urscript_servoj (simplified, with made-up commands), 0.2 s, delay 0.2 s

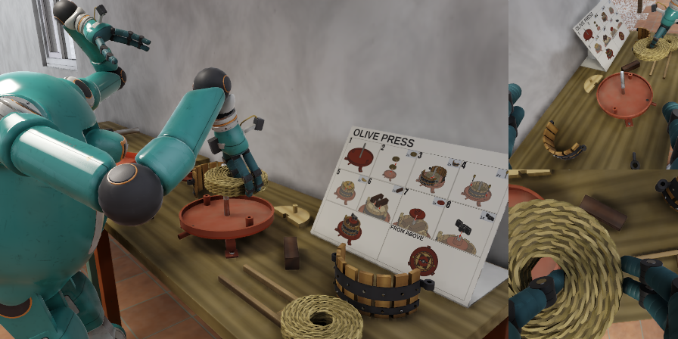R joints 64 59 -30 116 -102 98 -49, 468 -187 1023, 27 20 -94, 35 -93 -10, 48, tips 0 -33 145, 12 31 147, -12 32 147. L joints 46 87 64 140 -53 104 -55, 207 266 1299, 77 -40 -50, -57 -78 -25, 126, tips 0 75 145, 12 -74 147, -12 -74 147. Torso joints 476. Base. Camera 344 -1095 1338, 15 94 -30, 99 -17 -3
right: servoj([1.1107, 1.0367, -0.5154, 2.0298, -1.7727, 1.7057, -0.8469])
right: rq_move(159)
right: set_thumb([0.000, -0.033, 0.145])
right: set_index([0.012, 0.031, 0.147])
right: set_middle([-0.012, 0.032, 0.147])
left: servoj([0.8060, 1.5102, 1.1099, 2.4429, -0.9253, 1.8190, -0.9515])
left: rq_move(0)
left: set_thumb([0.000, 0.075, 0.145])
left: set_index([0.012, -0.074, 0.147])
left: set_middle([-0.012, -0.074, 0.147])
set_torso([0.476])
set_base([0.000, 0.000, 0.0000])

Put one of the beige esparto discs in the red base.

right: servoj([1.2864, 0.8429, -0.6028, 1.8875, -1.7302, 1.7048, -1.0413])
right: rq_move(188)
right: set_thumb([0.000, -0.024, 0.144])
right: set_index([0.012, 0.025, 0.146])
right: set_middle([-0.012, 0.025, 0.146])
left: servoj([0.8061, 1.5091, 1.1101, 2.4432, -0.9257, 1.8188, -0.9515])
set_base([0.000, 0.000, 0.0001])
